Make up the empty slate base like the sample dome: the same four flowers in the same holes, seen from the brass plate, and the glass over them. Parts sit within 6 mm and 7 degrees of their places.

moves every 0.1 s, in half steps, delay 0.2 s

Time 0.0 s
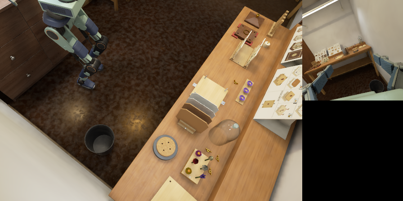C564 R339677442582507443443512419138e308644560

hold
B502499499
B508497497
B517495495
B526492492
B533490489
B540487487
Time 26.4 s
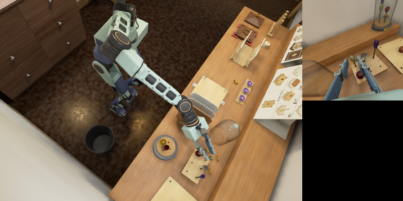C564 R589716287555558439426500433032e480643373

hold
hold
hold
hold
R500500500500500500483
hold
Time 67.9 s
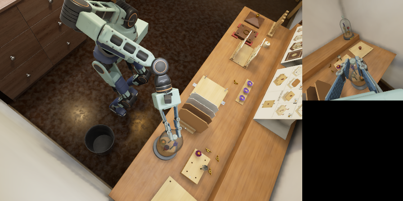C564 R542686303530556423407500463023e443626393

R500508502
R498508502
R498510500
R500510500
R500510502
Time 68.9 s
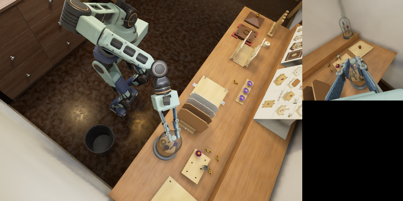C564 R542690303530556423407500463023e443627392

hold
hold
R500500500500500500527
hold
hold
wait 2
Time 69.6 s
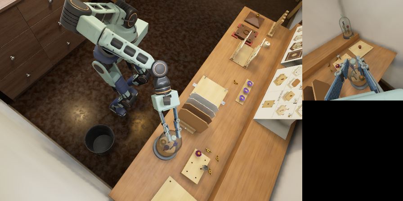C564 R542689303530556423407500463042e443627392

hold
R498498504
R496490514
R490478526500500500540
R486466538500500500540
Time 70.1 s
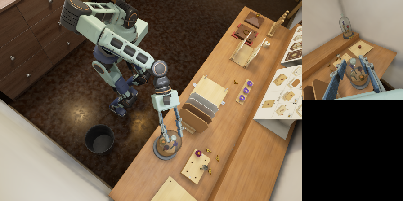C564 R541689304530556423407500463050e442627393

R483456546500500500540
R481448554502500500540
R479444556502500502540
R479448552500500502540
R483456542500500500535e477482546
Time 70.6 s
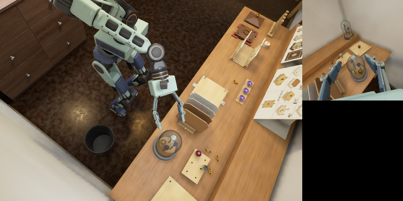C564 R536676317530557423407500463103e437617406

R490470530
R494482518
R498492508
hold
hold
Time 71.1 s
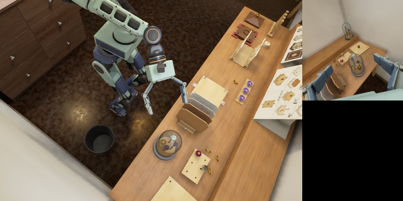C564 R533669324530556423407500463138e433614414

hold
hold
hold
hold
hold
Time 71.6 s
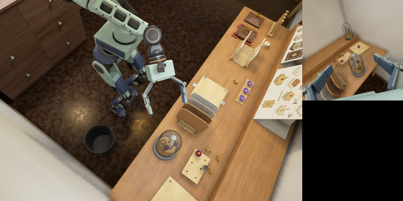C564 R533669324530557423407500463138e434614414

hold
hold
hold
hold
hold
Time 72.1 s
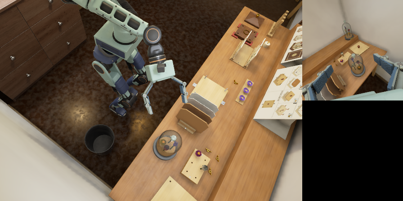C564 R533669324530557423407500463138e434614414

done
